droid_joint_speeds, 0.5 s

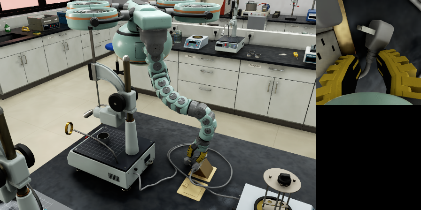R joints -82 4 29 13 52 -34 -84, 501 135 29, -12 -30 -95, -69 -66 30, 24. Torso joints 684. Camera 1485 -333 879, -86 24 -46, 28 96 -1

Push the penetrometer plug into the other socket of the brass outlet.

[0.46, -0.15, 0.03, 0.26, 0.13, 0.08, 0.81, 0.72, -0.002]
